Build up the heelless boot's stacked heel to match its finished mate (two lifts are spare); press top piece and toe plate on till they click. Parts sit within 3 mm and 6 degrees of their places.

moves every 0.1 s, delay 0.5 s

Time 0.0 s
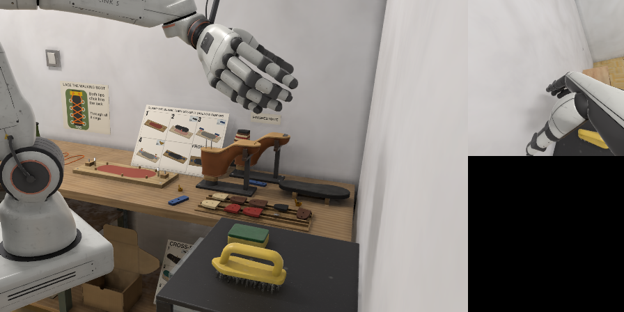C517 R527518435591541494488513402136t521485675i530648677m506649678r482650673l460647646e374488435

hold
R500497500
R500490500e500491500
R500482500e500482500
R500476500e500478500
R500475500e500479500
R500476500e500479500
R500478500e500479500
R500481500e500479500
R500487500e500480500
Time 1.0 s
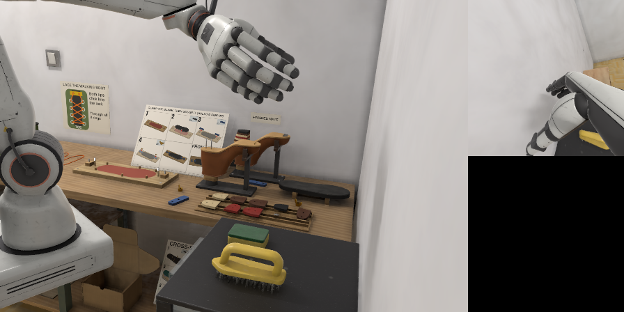C517 R527513435591541494488513402136t521485675i530648677m506649678r482650673l460647646e374484435

hold
hold
hold
hold
hold
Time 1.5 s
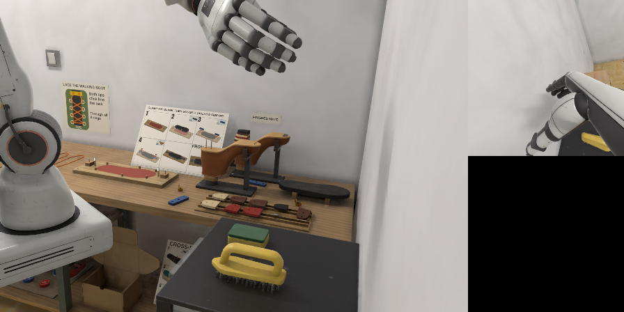C517 R527500435591541494488513402136t521485675i530648677m506649678r482650673l460647646e374471435

B501501500
B508506500
B520514500
B532522500
B541528500
B546532500
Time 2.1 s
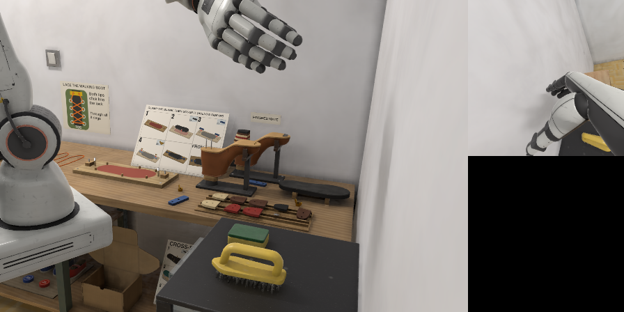C517 R527501435591541494488513402136t521485675i530648677m506649678r482650673l460647646e374470435

B548534501
B547533501
B542529500
B533523500
B522515500
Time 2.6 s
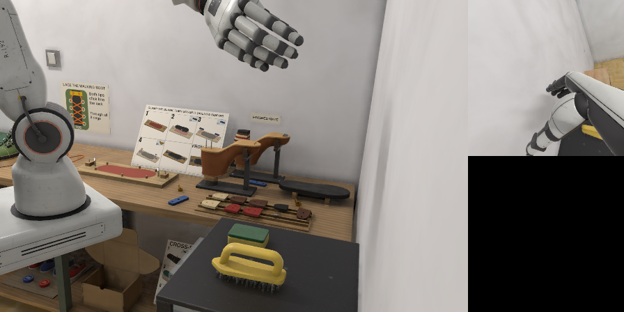C517 R530501453591541495489513401136t521485675i530649677m506649678r482650673l460647646e379470456

B509506500
hold
hold
hold
hold
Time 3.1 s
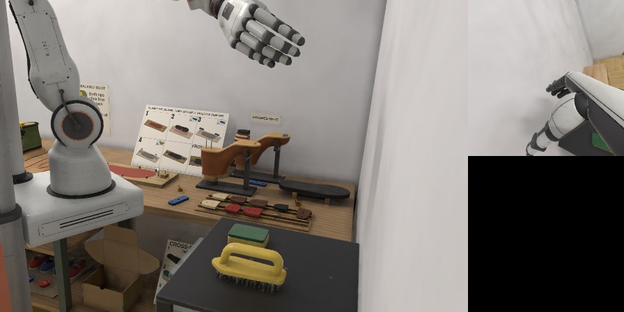C517 R535501479591541494488512401136t521484675i530649677m506649678r482650673l460647646e383470477

hold
hold
hold
Ri499500500m500493500r500499500
Ri496500500m500459494r500474501l501492504
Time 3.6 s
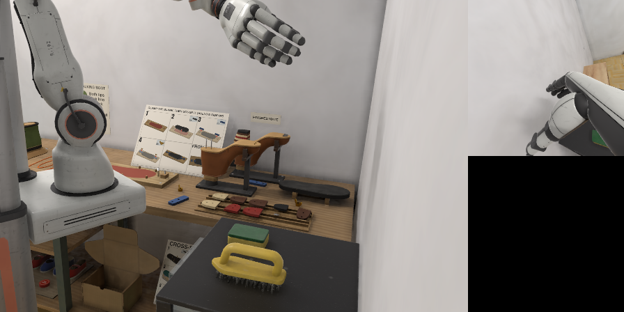C517 R536500481591541495488513401136t521484675i530649677m506649678r482650673l460647646e384470480

Ri493500500m501425466r501432485l504456509
Ri493500499m503427440r503412443l509416484
Rm504456437r503439428l509419444
Rm502486461r502476441l507456432
Rr501498474l502491458
Rm500499496l500502485
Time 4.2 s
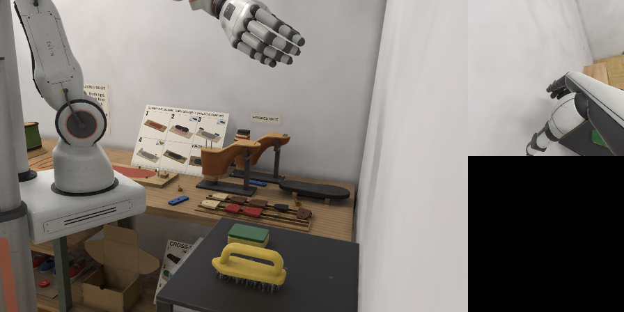C517 R536500481591541495488513401121t521484675i526648677m505606670r482619673l461634652e384470480

R500501500t500502500i500499500r500500496l500501495
R501507503499498504500t500507501i500494500
R502513506498496508500t500512501i500491500
R503519509497495510500t500516501i500492499
R503524512496493512500t500514500i500491499
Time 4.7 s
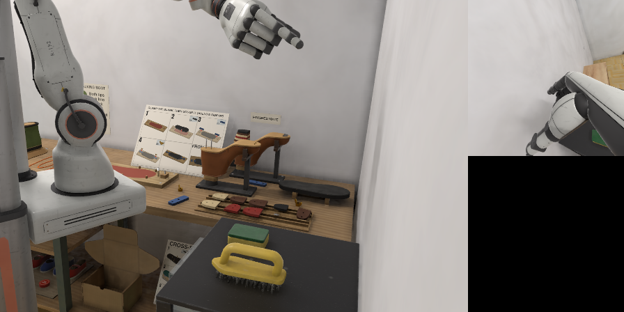C517 R536500481591541495488513402097t521484675i522643678m509562607r486557596l470554588e384470480

R503530515495490516500t499513500i499489500
R502535518495488519500t499512500i499488500
R501538520495486521500t500513500i500488500
R499538522495485521500t500511500i500489500
R497539523495483521500t500510500i500490500
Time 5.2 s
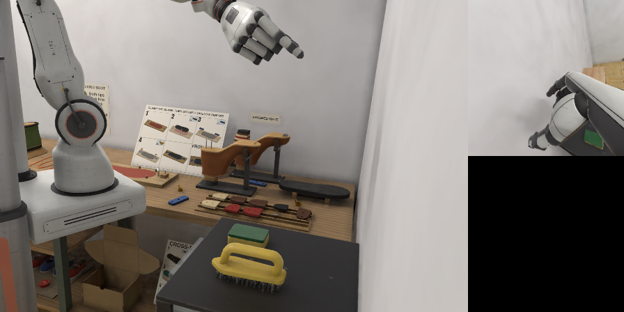C517 R537509485584554499495507400073t522502677i522631678m509562606r486557594l469555585e386470481

R495538523496482520500t500503500i500495500
R493536523497482519500t500502500i500496500
R492535524497481518500t500503500
R492534524497480518500t500502500i500497500m500500499
R491532524498479517500t501508499i501491499m500500496r500501497l501500497
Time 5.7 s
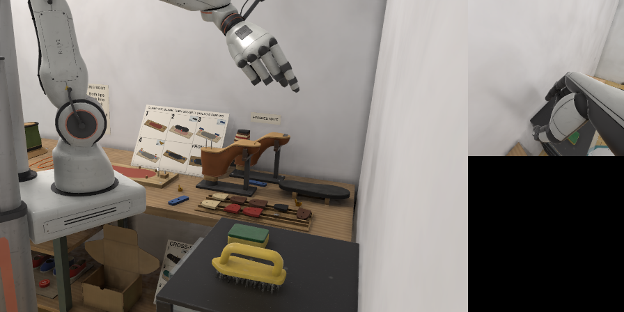C517 R535532497556582511520500402047t521519677i521612678m509562606r486557594l469555585e394468484

R490530524500479516500t500501500i500499500m500501500r501500500l501500500
R488529524500478516500i500502500m500500501r500500501
R488528524500477514500
R488527524501477513500
R488525524502477512500
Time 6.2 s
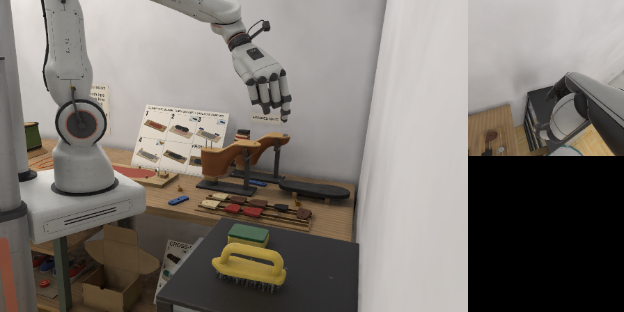C517 R530552511519596519553507415039t521524676i521606678m509562604r486557593l469555584e402467487

R488524524503477512500
R489522523504476510500
R490521523505475509500
R490520522505476508500
R491520522506476506500
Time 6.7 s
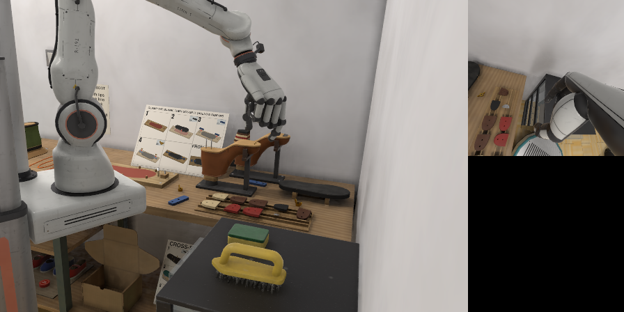C517 R522568524484597519579524444040t521524677i521608678m509562605r486557594l470555585e411467491

R492520522507475505500
R493519521508475504500
R495519521508475502500
R497519520509476500500
R499520519510476498500
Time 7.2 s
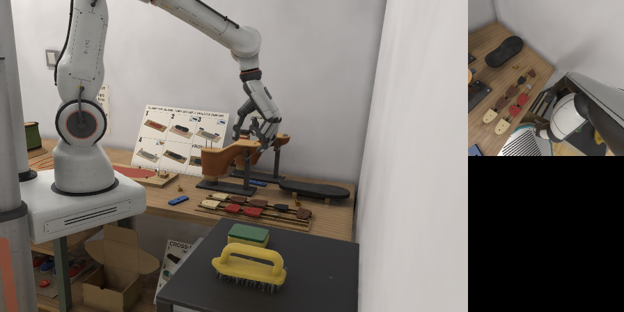C517 R515580537460591512590541487040t521524677i522608678m509562605r486557594l470555585e421469495

R501521519510476497500
R503521519510477496500
R505522518510477494500
R508524517510478491500
R510525516510479490500
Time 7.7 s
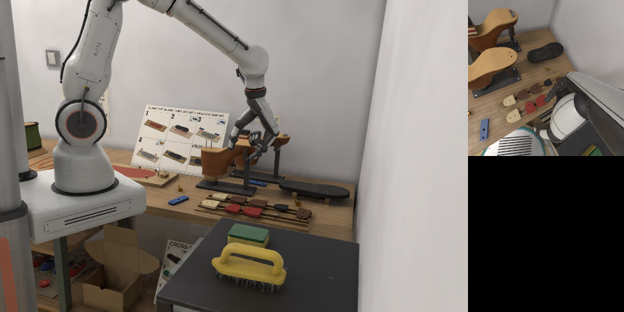C517 R513589547453588502584544531040t521524677i522608678m509562605r486557594l470555585e429471498

R513527515510479488500
R516530514509479486500
R517534511508481485500
R518537509507482484500
R516535506505486485500
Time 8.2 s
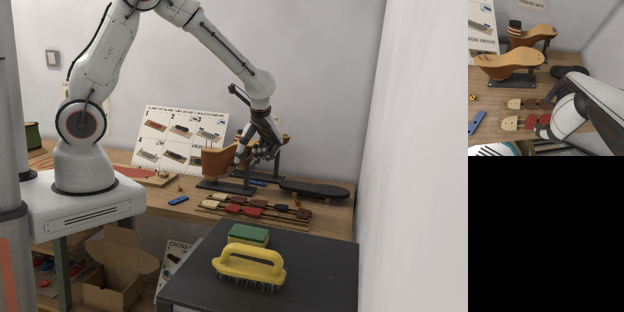C517 R517602558464593497564527572040t521524677i522608678m509562605r486557594l470555585e441476502

R513531503503491488500
R508524500502495492500
R504517499501498496500
R501508499
hold
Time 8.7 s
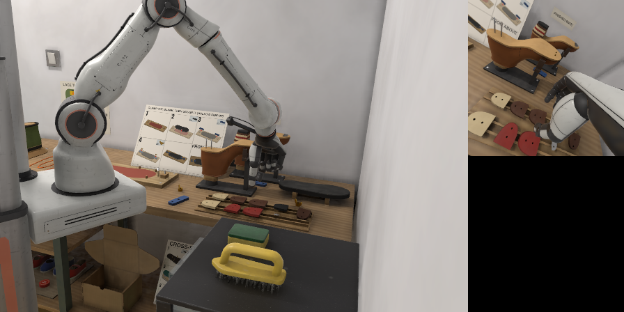C517 R527621564490599499536505593040t521524677i521608678m509562605r486557594l470555585e455484507

hold
hold
hold
hold
hold
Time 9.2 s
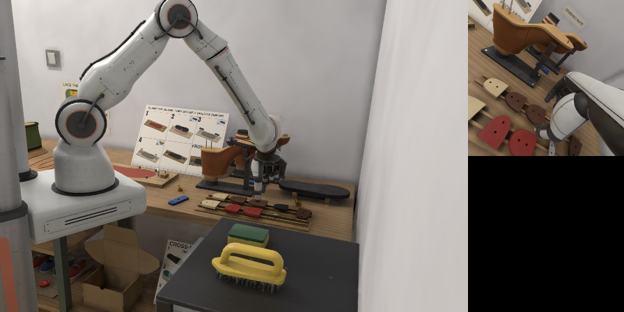C517 R531631565499600500529500596040t521524677i522608678m509562605r486557594l470555585e462490509

R499498499
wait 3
R498503502500501500500
R497507504500502499500
R497511503500502499500
R498511501
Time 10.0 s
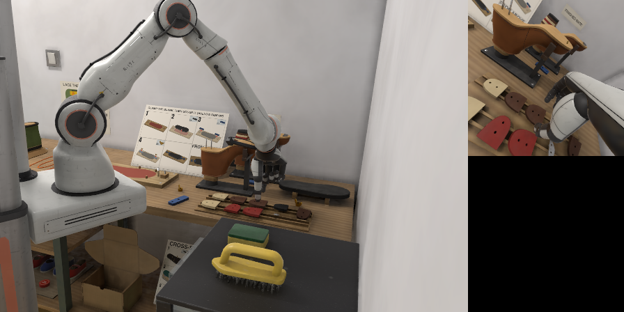C517 R531631565500600500529500596040t521524677i522608678m509562605r486557594l470555585e461490509

R499510500500501500500
R499508500
R500504503
R501500505
R501499506
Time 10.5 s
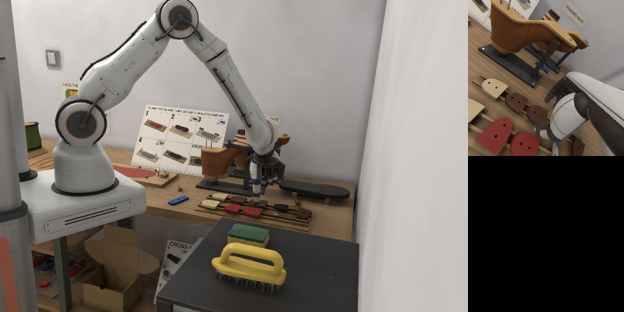C517 R531635566500600500531500595040t521524677i522608678m509562605r486557594l470555585e462491510

R501499505
R500499500
R498500494
R497502494
R498504497
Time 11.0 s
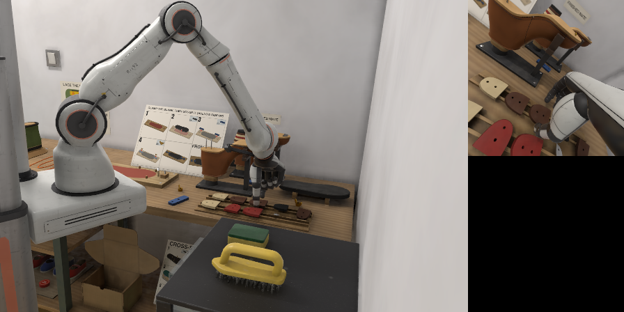C517 R531638568500600500532500595040t521524677i522608678m509562605r486557594l470555585e464494512

R500505499
R500504499
R499502499
hold
hold
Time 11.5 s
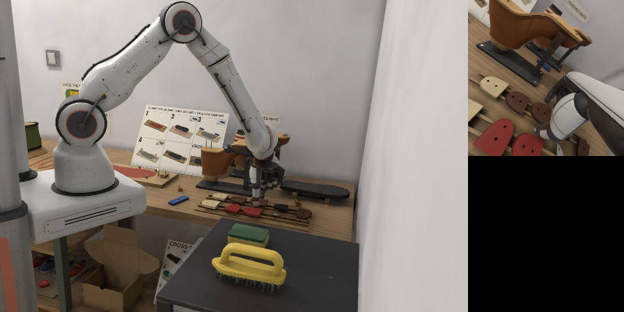C517 R531638567500600500532500595040t521524677i522608678m509562605r486557594l470555585e464494512

R500499500t500504500i500497500
Rt500506500i500495500
hold
Rt500505500i500495500
Rt500504500i500495500
Rt500499500i500499500
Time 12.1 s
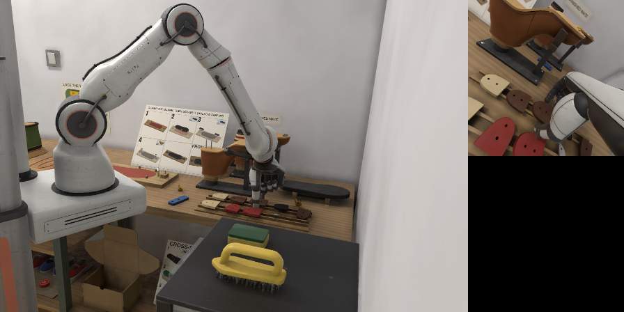C517 R531640567500600500532500595040t521524677i522608678m509562605r486557594l470555585e465495512

Rt500503499i500496499m500500499r500500499l500500499
Rt501507499i501493499m500500496r500500496l500500497
Rt501511498i501491498m500499495l501500496
Rm500500495r500500496l501501496
Ri501490498m500500495r500500496l501501496
Rm500500495r500500496l501501496
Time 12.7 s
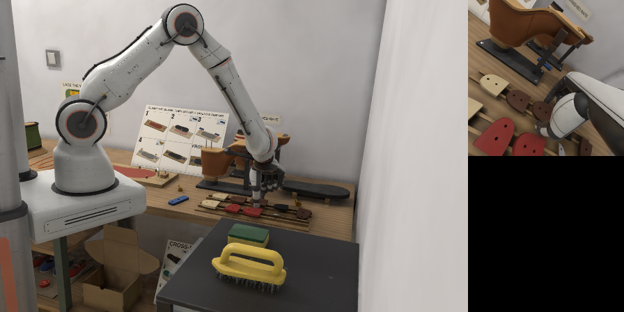C517 R531640567500600500532500595032t521530677i522603678m509562605r486557594l470555585e465495512

Rm500500496r500501496
R499498499m500500496r500501496l500501497
R498493499m500500496r500501496l500501497
R496486500m500500496r500501496l500501497
R490479500
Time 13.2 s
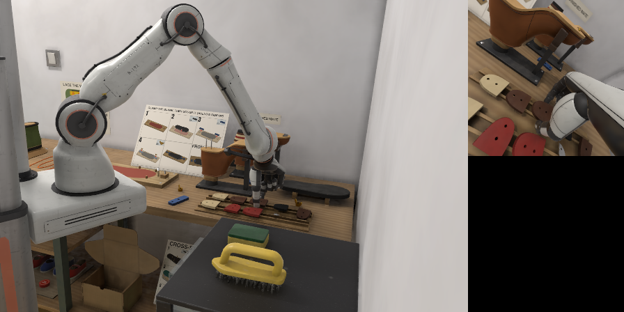C517 R531640567500600500532500595030t522531676i522602678m509561599r486557589l470556580e465495512

R482474500m500502498r500502498l500501498
R474468500
R468465501
R464464501m500501499r499502498l500501499
R463464502
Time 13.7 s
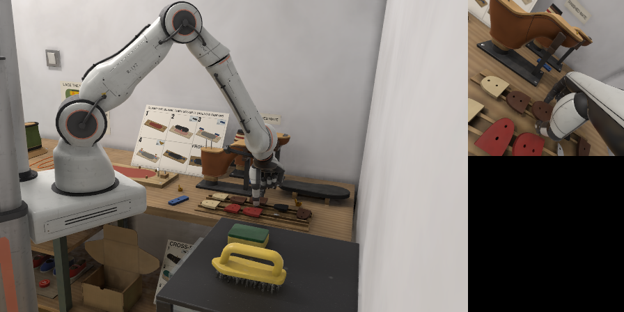C517 R530636567500600500532500595030t521531676i522602678m509561592r486558582l469558574e462491511

R464463506
R465463510500500502500
R467464518
R470466525
R475471532499500501500
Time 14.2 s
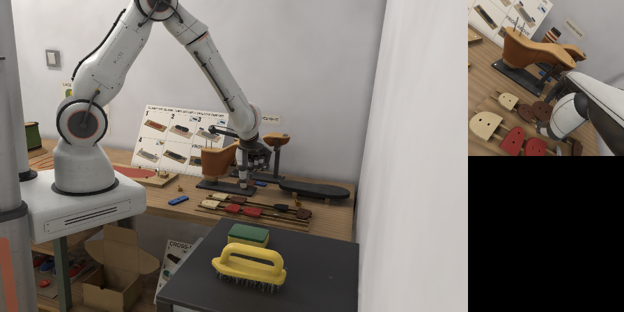C517 R514619568501600500532500595031t521531676i522602678m509564590r486561580l469559572e442477506

R478476538
R480480543500500501500
R481484545
R481488546501500501500
R482491544
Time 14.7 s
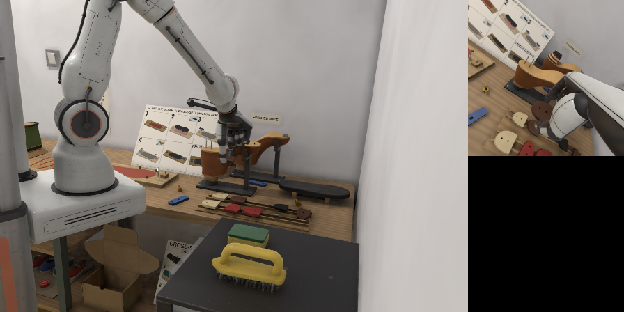C517 R497600577501600500533500594031t521531676i522602678m509564589r486561579l469560572e423470501

R484493537
R487495529
R490496521
R493497514
R496498506
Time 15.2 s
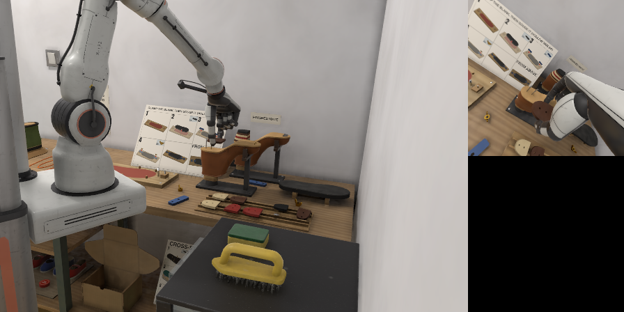C517 R488592599500600499533501594031t521531676i522602678m509564589r486561579l469560572e422470506

hold
R500499499
hold
R500500499
R500504498501501500500
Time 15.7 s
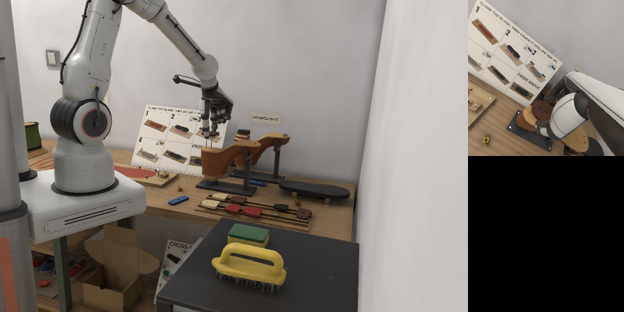C517 R482589615499600499533501594031t521531676i522602678m509564589r486561579l469560572e423472512

R501508498
R501509498
R500508499
R500507499
R500506499
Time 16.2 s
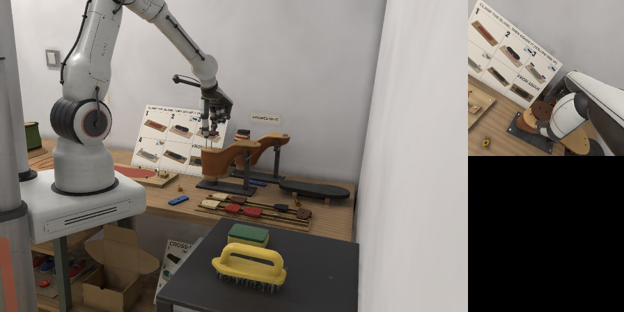C517 R482590615499600500533500594031t521531676i522602678m509564589r486561579l469560572e423472512

R499503499
R499500499
hold
hold
hold
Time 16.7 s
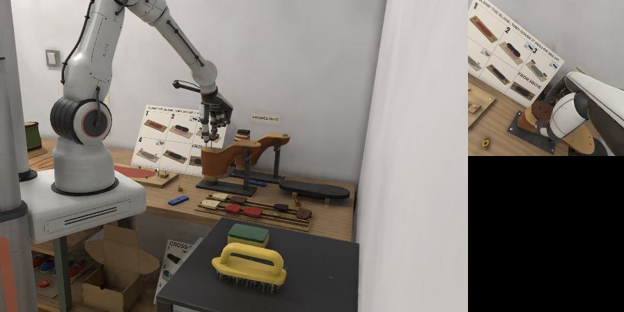C517 R482594615499600501534500594031t521531676i522602678m509564589r486561579l469560572e424473514

R500505498
R499512498500500501500
R499516499
R500516499
R499513499
R499509498t500507499i500493499
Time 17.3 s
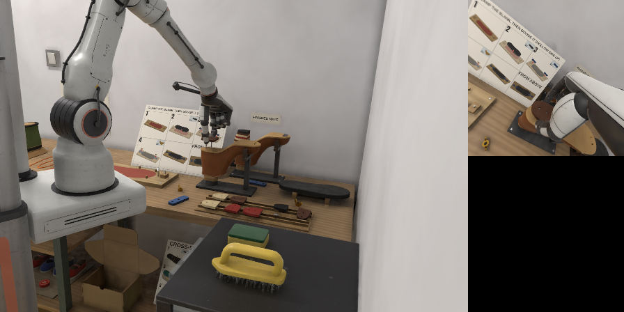C517 R482596615499600501534500594031t522531676i522602678m509564589r486561579l469560572e425473515

R500503499t500502500i500498500
Rt500499500i500501500
Rt500499500
Rt500498500i500502500
Rt500498500i500502500
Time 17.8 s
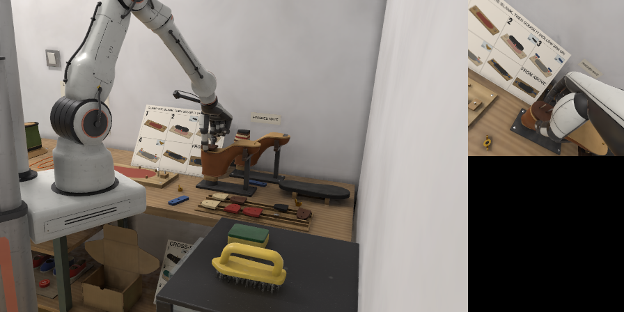C517 R482604615498600500534500594031t521531676i522602678m509564589r486561579l469560572e428475518

Rt500497500i500503500
Ri500502500m500499502r500499502l500499502
Rt500498500m500499508
Ri500501500m500497511r500497509l501497507
Rt500499500m500498510r500498506l502496506
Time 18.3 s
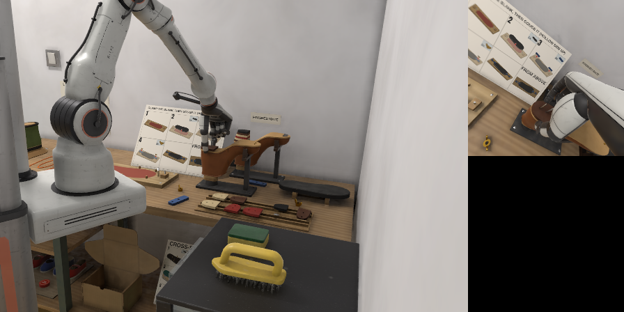C517 R482605615498600500534500594035t521529676i522605678m509564589r486561579l469560572e428475518

Rm500500508r500496506l501498507
Rr500498505l500500504
Rm500501503l500501504
hold
R500498498m500500501r500501502l501500502
R500493498r500501502l501499501
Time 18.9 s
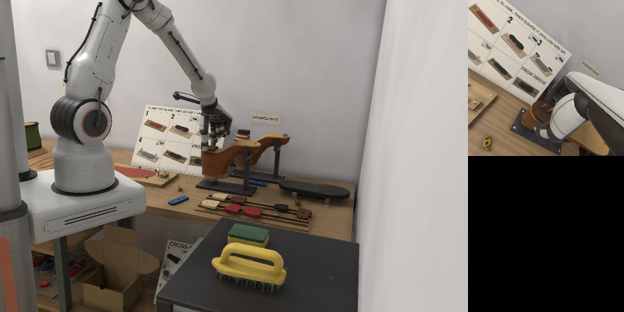C517 R482605615498600501534500594037t521526676i522607678m509561601r486558587l469556579e428475518

R501487496r500501502l501499501
R505480489
R509479479
R509485465
R508495454
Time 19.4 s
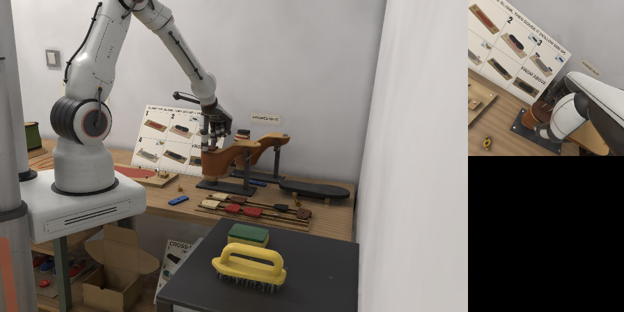C517 R482604615498600500534500594038t521526676i522608678m509562605r486556592l469556584e427475518

R505505449
R503513447499499500500
R502519448
R502523450499499500500
R503528452
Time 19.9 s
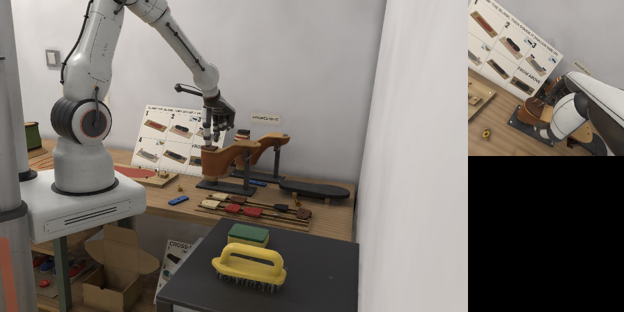C517 R485596604499600501534499594038t521526676i522608678m509562605r486557594l470555585e423471507

R505532455
R507537461
R507540467499499499500
R504537475
R500532482
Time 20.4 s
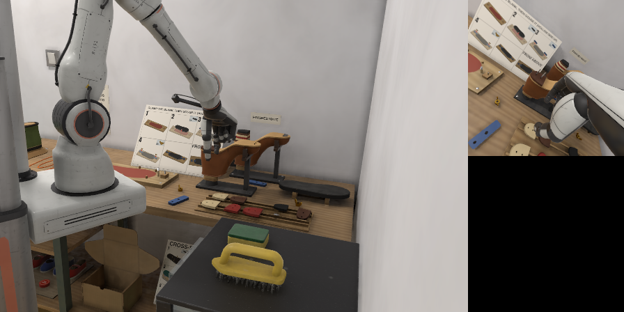C517 R486604577500600502533499594038t521526676i522608678m509562605r486557594l470555585e421469499

R499523489
R498516495
R499508498
R499502499
hold
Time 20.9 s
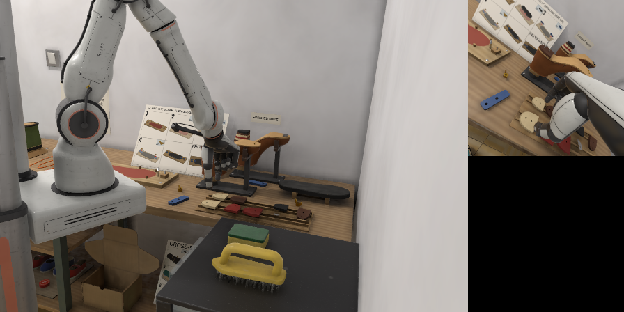C517 R489624559500600501532499595038t521526676i522608678m509562605r486557594l470555585e435473503

hold
R498503502t500502500i500498500
R496508505t500504500i500497500
R496513505t500501500i500499500
R498515503499500500500t500503500i500498500
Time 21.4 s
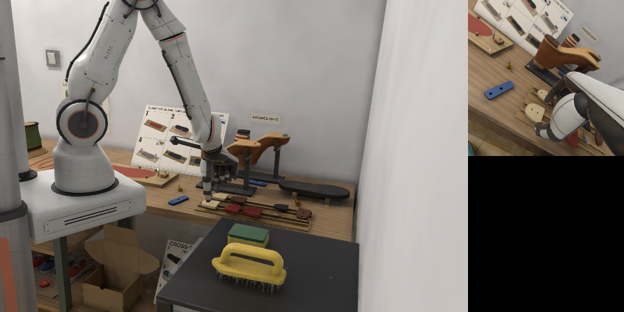C517 R489630557500600501532499595038t521526676i522608678m509562605r486557594l470555585e439475504

R499513501t500499500i499500500
R499511499
R499510499
R500508499
R500504499
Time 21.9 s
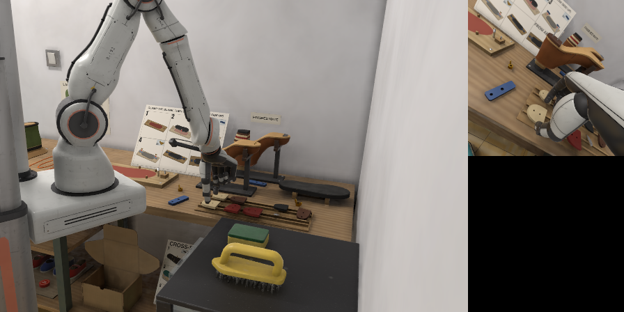C517 R487634559500600500532500595035t521528676i522606678m509562605r486557594l470555585e443477507

hold
R500499500
Rt500503500i500498500
Rt500505500i500495500
hold
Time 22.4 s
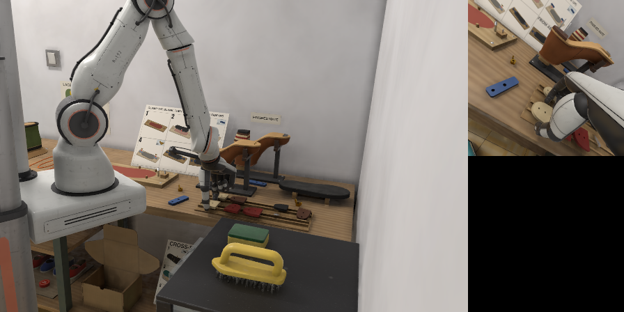C517 R487640559500600499532501595035t521527676i521606678m509562605r486557594l470555585e447480509

Rt500504500i500495500
Rt500501500i500499500
Rt500504499i501495499m500500499r500500499l500500499
Rt501508499i501492499m500499495r500500496l501500496
Rt501509498i501490498
Rt501510498m500500495r500500496l501501496
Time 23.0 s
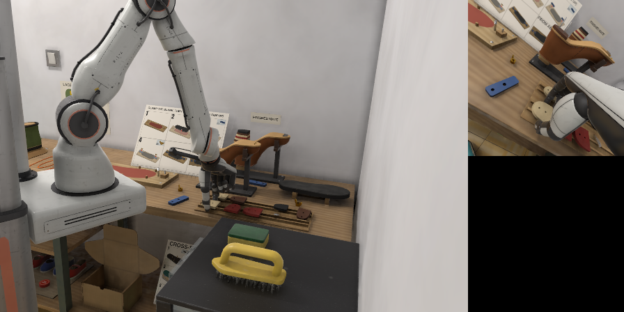C517 R487640559500600499532501595030t521531676i521603678m509562605r486557594l470555585e447480509

Ri501490498m500500495r500500496l501501496
Rr500501496
Rm500500496r500501496l501501497
Rm500500496r500501496l500501497
hold
R500493501m500500496r499501496l500501497
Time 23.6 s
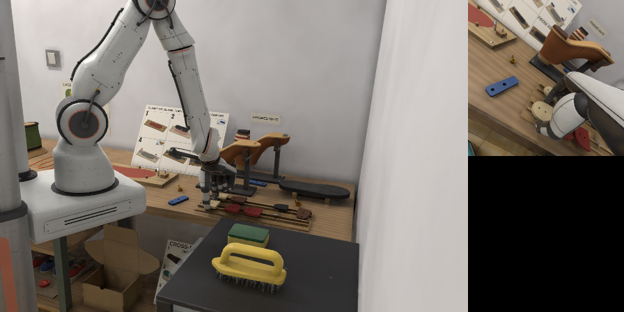C517 R487640559500600499532501595028t522532676i522601678m509561599r486557589l470556580e447480509

R500486503
R501478509m500501497r499502497l500501498
R502473516
R503467525m500502498r500502499l500501499
R503462531
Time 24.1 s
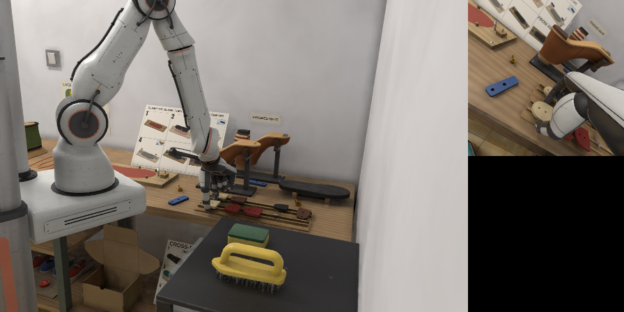C517 R487640559500600499532501595028t522532676i522601678m509561593r486558583l470558575e446480509

R500458533r500502499
R497457532
R495457532501500501500
R495457533
R495459534
